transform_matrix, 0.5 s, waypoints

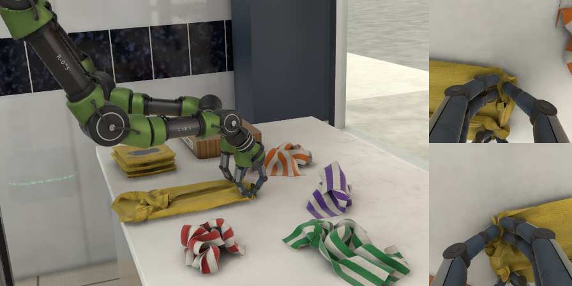R 644 -97 19, 1 7 -100, -100 4 0, 2, tips 0 -10 146, 12 8 146, -12 9 147. L 643 20 20, 0 -7 -100, 100 4 0, 3, tips 0 11 147, 12 -10 147, -12 -9 147. Base. Camera 137 -1485 644, 27 91 -30, 95 -30 -5
right matrix: -0.036 -0.999 0.005 0.644 -0.997 0.036 0.072 -0.097 -0.073 -0.003 -0.997 0.019; gripper: 0.002; thumb: 0.000 -0.010 0.146; index: 0.012 0.008 0.146; middle: -0.012 0.009 0.147
left matrix: -0.035 0.999 0.004 0.643 0.997 0.035 -0.071 0.020 -0.071 0.001 -0.997 0.020; gripper: 0.003; thumb: 0.000 0.011 0.147; index: 0.012 -0.010 0.147; middle: -0.012 -0.009 0.147
base: 0.000 0.000 0.000

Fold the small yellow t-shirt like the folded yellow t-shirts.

right matrix: -0.037 -0.999 0.003 0.641 -0.997 0.037 0.069 -0.097 -0.069 0.000 -0.998 0.015; gripper: 0.000; thumb: 0.000 -0.009 0.146; index: 0.012 0.004 0.147; middle: -0.012 0.004 0.147
left matrix: -0.035 0.999 0.000 0.640 0.997 0.035 -0.070 0.020 -0.070 -0.002 -0.998 0.016; gripper: 0.000; thumb: 0.000 0.004 0.144; index: 0.012 -0.003 0.147; middle: -0.012 0.000 0.146
